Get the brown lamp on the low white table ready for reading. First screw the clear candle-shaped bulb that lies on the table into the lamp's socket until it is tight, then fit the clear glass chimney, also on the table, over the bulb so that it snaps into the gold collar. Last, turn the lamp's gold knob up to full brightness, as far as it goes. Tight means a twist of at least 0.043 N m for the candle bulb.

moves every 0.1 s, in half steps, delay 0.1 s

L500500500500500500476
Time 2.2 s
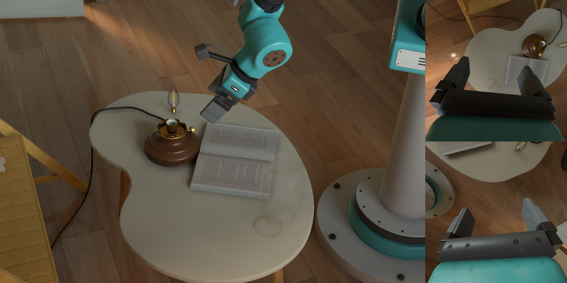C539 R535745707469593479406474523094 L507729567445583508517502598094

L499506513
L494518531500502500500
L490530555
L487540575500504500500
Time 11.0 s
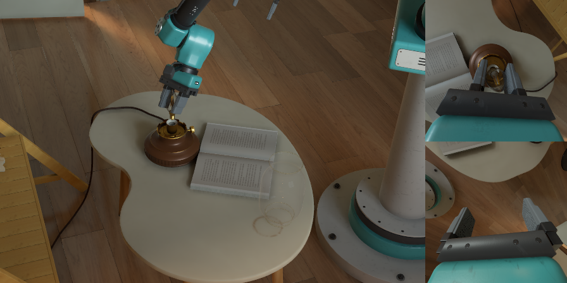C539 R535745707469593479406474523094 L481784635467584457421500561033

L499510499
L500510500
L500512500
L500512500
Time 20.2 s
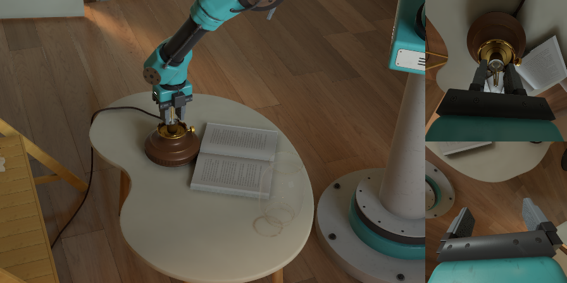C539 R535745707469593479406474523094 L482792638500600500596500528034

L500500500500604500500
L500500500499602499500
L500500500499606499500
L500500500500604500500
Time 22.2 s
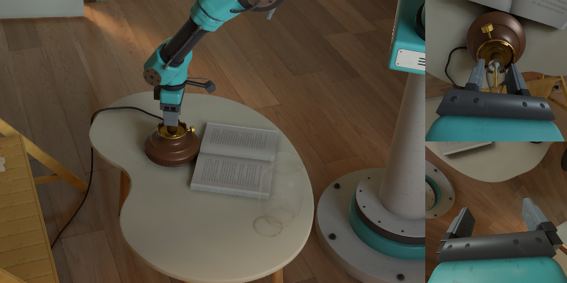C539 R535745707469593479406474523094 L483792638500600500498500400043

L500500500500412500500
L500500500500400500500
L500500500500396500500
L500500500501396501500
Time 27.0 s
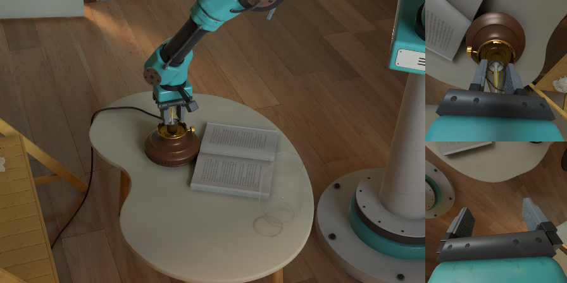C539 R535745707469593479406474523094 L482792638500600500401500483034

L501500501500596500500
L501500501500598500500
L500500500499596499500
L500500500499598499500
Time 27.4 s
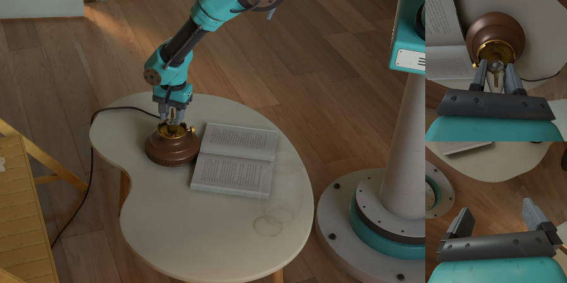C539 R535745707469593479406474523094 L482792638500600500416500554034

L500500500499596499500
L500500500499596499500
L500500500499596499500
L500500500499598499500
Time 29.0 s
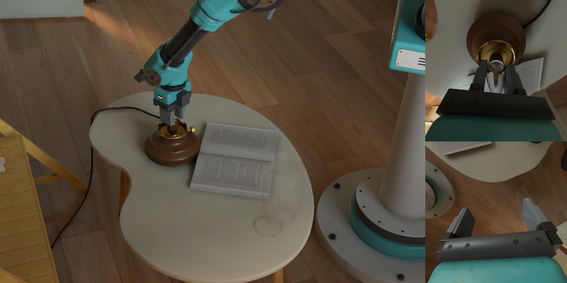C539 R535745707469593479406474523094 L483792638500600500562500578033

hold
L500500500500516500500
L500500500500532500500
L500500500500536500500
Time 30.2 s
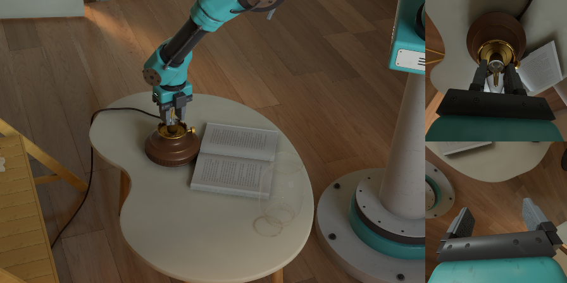C539 R535745707469593479406474523094 L483792638500600500585500553034

L500500500500502500540
L500500500500500500540
L500500500500500500540
L500500500500500500538
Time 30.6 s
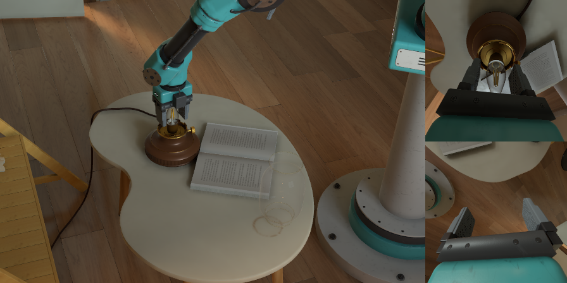C539 R535745707469593479406474523094 L483792638500600500585500552065

hold
hold
hold
hold
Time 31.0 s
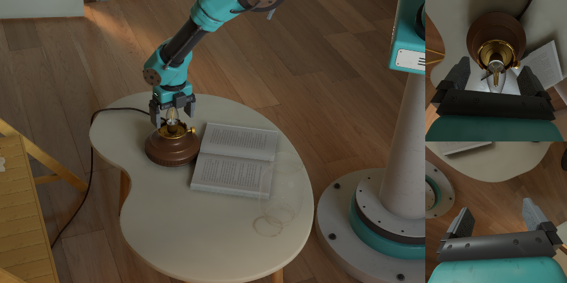C539 R535745707469593479406474523094 L483792638500600500585500552094

hold
L500498500
L500486500500502500500
L500470500
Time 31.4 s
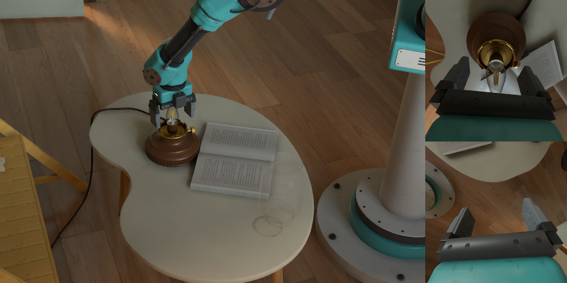C539 R535745707469593479406474523094 L483791638500600500585500552094

L503450497
L511440492496498501500
L527442476486488503500
L543448461477478503500
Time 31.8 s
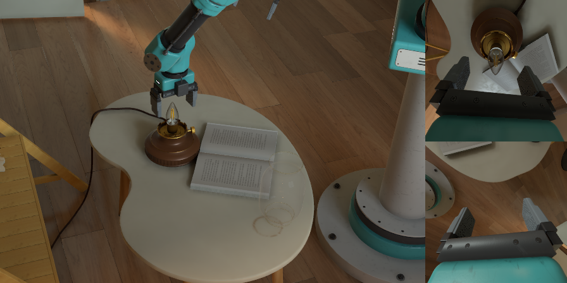C539 R535745707469593479406474523094 L486779635499600495584504555094

L553452451473472507500
L558456448470470510500
L560460447473472513500
L558460448476474515500
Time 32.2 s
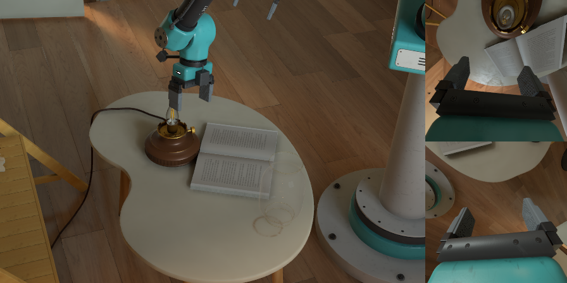C539 R535745707469593479406474523094 L500768623494596473567524570094

L558462445477476520500
L558468445480478523500
L563474444483478525500
L564482445487480527500
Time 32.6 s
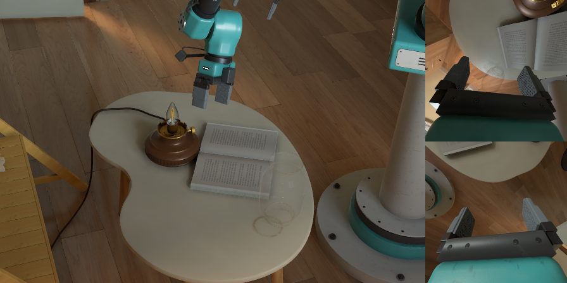C539 R535745707469593479406474523094 L511762613485590460552542575094

L564490445491482525500
L565496447497482525500
L565500447504480527500
L565500447510480527500
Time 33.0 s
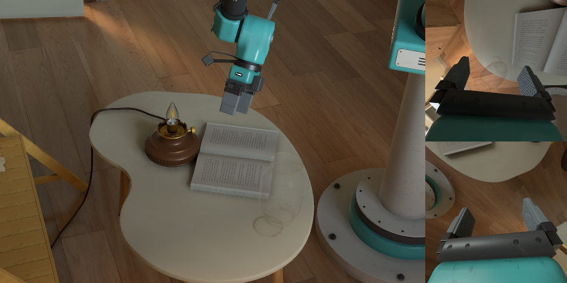C539 R535745707469593479406474523094 L527761599472585456528551581094

L568500447514478526500
L567502448521476524500
L567502448527474524500
L565502449530470524500
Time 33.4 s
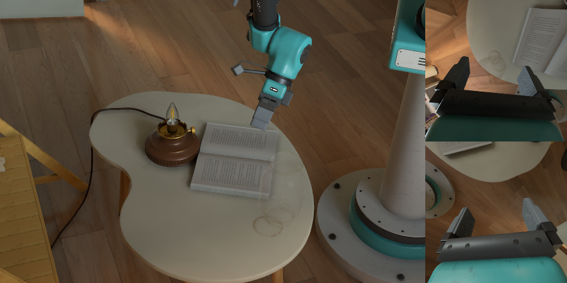C539 R535745707469593479406474523094 L540761589464586463506542591094

L567502451535464521500
L565502452538462519500
L557500458537464517500
L547500465531466514500
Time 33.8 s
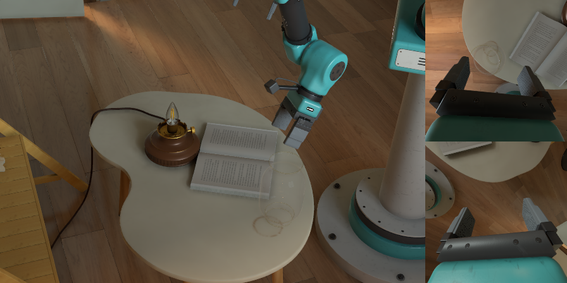C539 R535745707469593479406474523094 L554761579459588476475514596094

L534500475524474510500
L523500483516482507500
L511500492508490503500
hold
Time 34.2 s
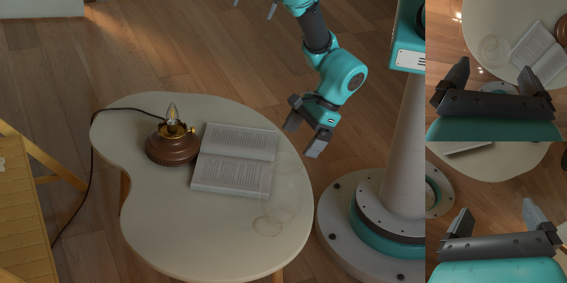C539 R535745707469593479406474523094 L560761576457588482461500592094

hold
hold
hold
L492514494500500497500
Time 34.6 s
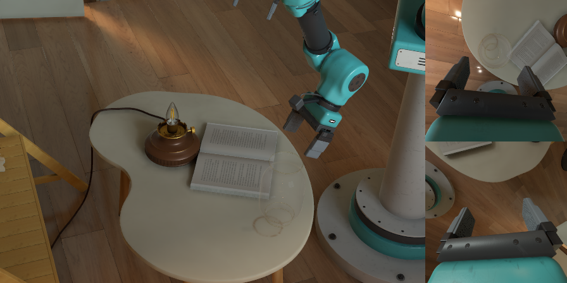C539 R535745707469593479406474523094 L560761575457589482461500592094

L480530489503500494500
L476536487503500494500
L479536490501500496500
L482534493
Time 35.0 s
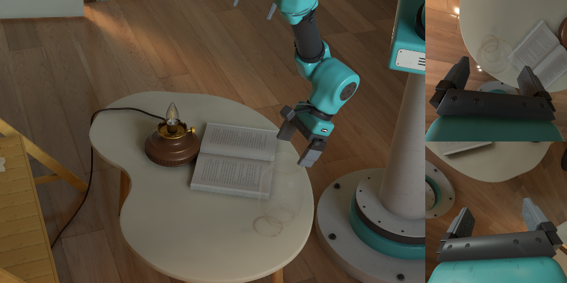C539 R535745707469593479406474523094 L555768573460590483461500592094

L484532493500500497500
L486532494
L486530494
L493520496
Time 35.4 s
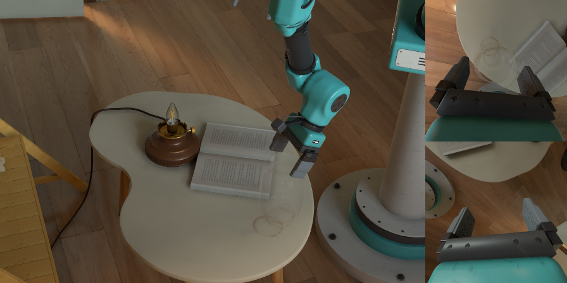C539 R535745707469593479406474523094 L552775572461591483461500592094

L497508497
hold
hold
hold
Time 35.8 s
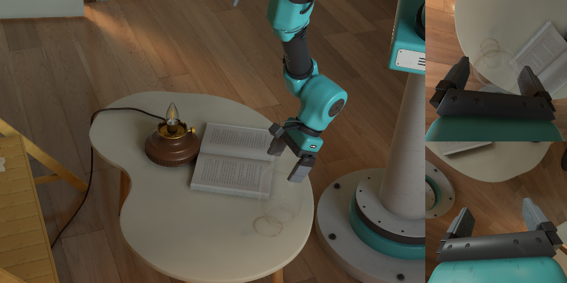C539 R535745707469593479406474523094 L552776571461591483461500592094

hold
hold
L500500503500500500493
hold
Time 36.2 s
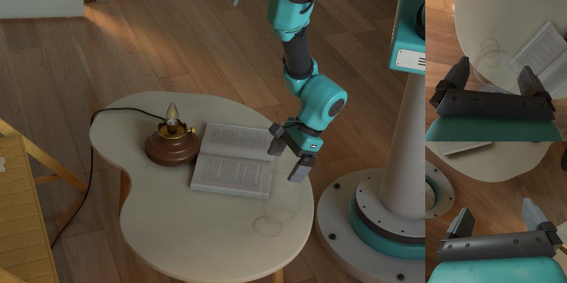C539 R535745707469593479406474523094 L552776572461591483461500592092

L499500501
L499500501501500501493
hold
L501500499500500500493
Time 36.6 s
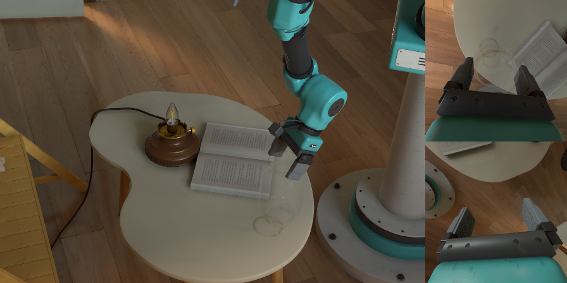C539 R535745707469593479406474523094 L551776572461591484461500592080

hold
hold
hold
L499478501
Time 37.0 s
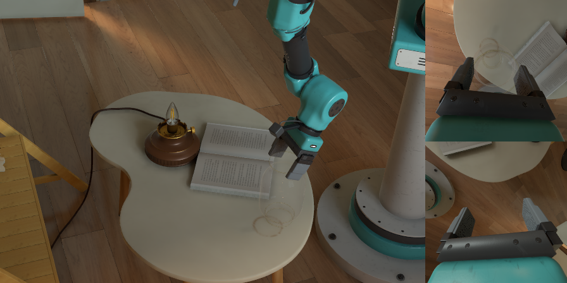C539 R535745707469593479406474523094 L552776572461591484461499592079

L494456506499502499500
L479442521500506500500
L463438537500510500500
L452432548500514500500
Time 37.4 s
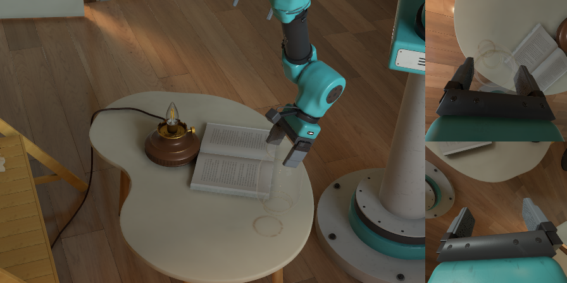C539 R535745707469593479406474523094 L546763577461591485466500594079

L445430552500516500500
L442428555500516500500
L443432556500516500500
L440430556500516503500
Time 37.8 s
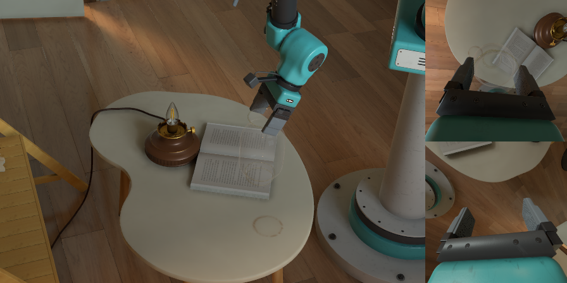C539 R535745707469593479406474523094 L535749588459591490476500597079

L442434555501516501500
L440442556500516500500
L436450560500516500500
L433460563500516500500
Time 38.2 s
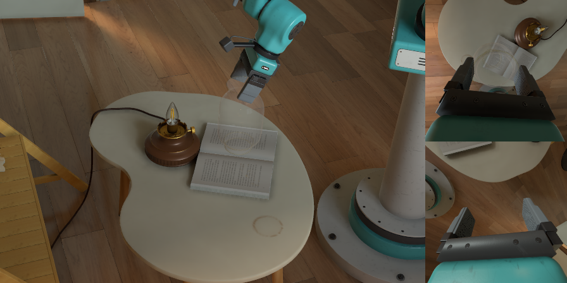C539 R535745707469593479406474523094 L521737601458591495488500599079

L430468566500516500500
L427478569501514501500
L425486569501514501500
L423494570500516500500
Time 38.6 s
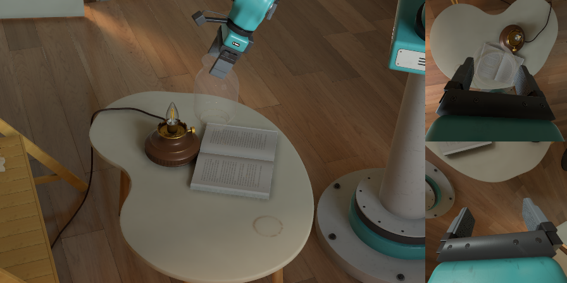C539 R535745707469593479406474523094 L503731618458591500501500600079

L425498572500516500500
L426498570500514500500
L425498569500514500500
L437498559501512501500
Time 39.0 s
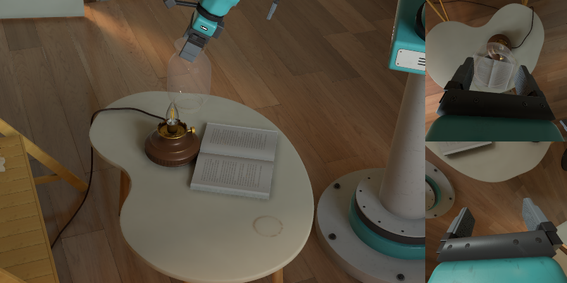C539 R535745707469593479406474523094 L488730631458591504511501599079

L452500545501508501500
L472502525500506500500
L490502507
hold
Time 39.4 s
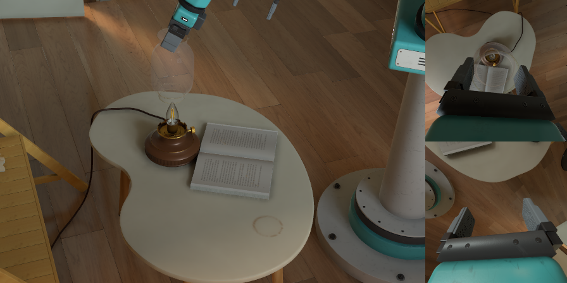C539 R535745707469593479406474523094 L481730638458591506515500599079

hold
hold
hold
hold
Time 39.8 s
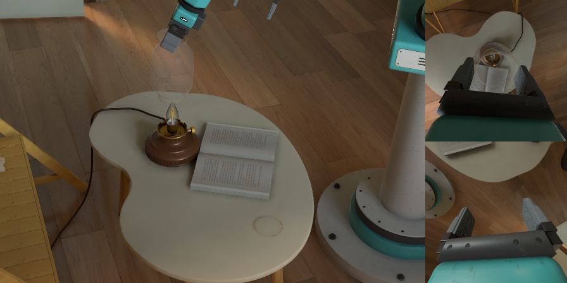C539 R535745707469593479406474523094 L481730638458591506515500599079

L503518500
L503538500
L503550500
L503558500
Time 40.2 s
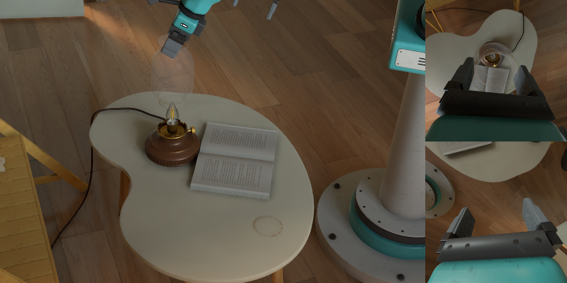C539 R535745707469593479406474523094 L482738638458591506515500599079

L501560499
L500560500
L501554501
L501546501
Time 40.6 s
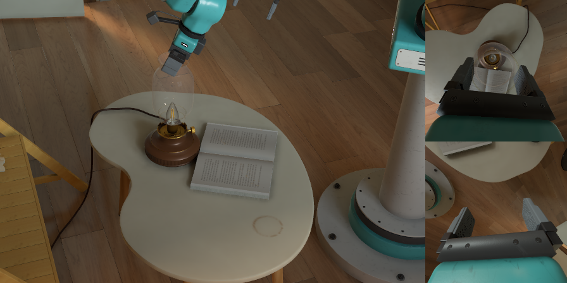C539 R535745707469593479406474523094 L482751638458591506515500599079

L500526500
L500508500
L500500500
hold
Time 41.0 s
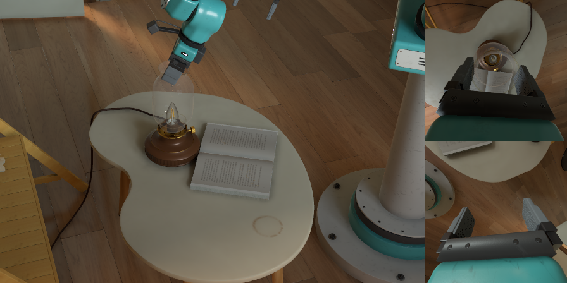C539 R535745707469593479406474523094 L482754638458591506515500599079

hold
hold
hold
L500502500
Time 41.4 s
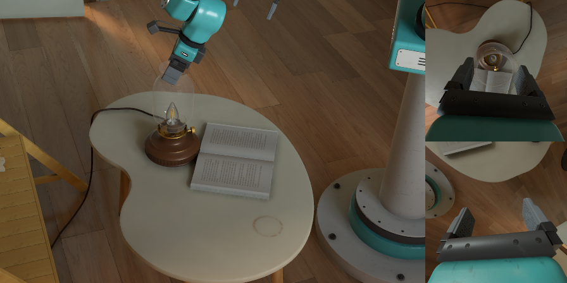C539 R535745707469593479406474523094 L482754638458591506515500599079

L500508503
L500514503
L500518503501498499500
L500522500
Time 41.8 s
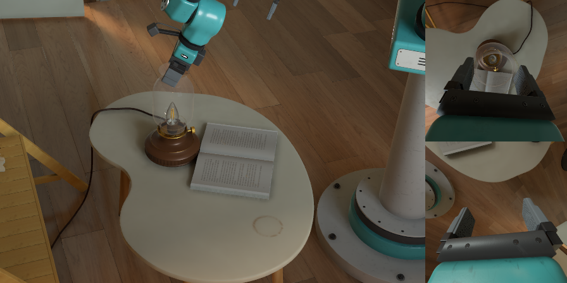C539 R535745707469593479406474523094 L482757638459591506515500599079

L500522500500500500500
L500520500
L503516500
L503516500
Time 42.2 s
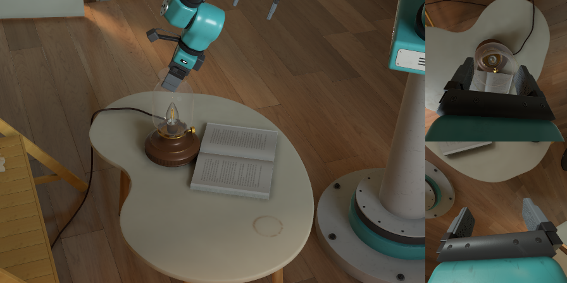C539 R535745707469593479406474523094 L482760638458590507515500599079

hold
hold
hold
hold
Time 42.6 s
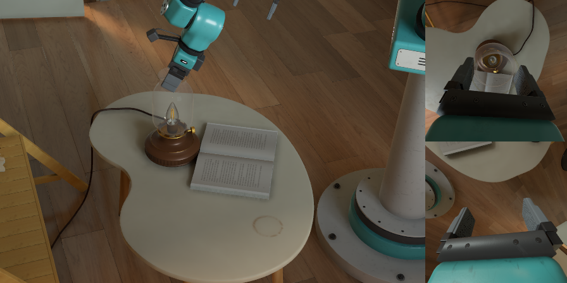C539 R535745707469593479406474523094 L481760638458590507515500599079

hold
hold
hold
L503514500499500499515
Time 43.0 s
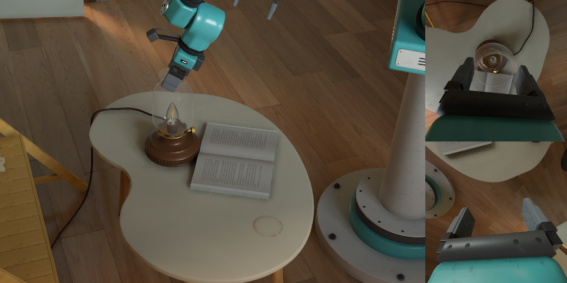C539 R535745707469593479406474523094 L481760638458590507515500599079

L503510500
hold
L500498500500500500500
hold
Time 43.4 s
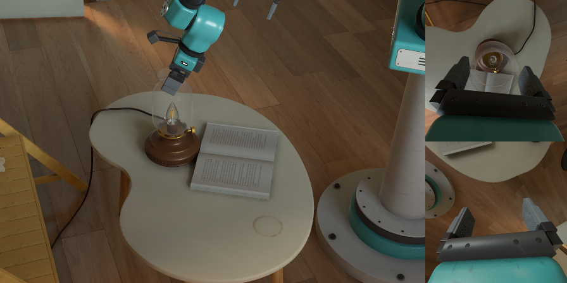C539 R535745707469593479406474523094 L482761638458591506515500599094

L500498500
hold
hold
L506486500
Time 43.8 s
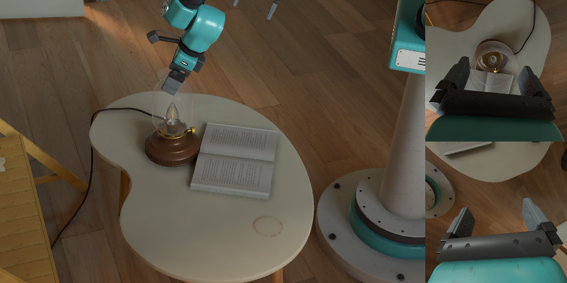C539 R535745707469593479406474523094 L482761638458591506515500599094

L513468499500502500500
L523454497
L535450499494500500500
L561476510480494500500
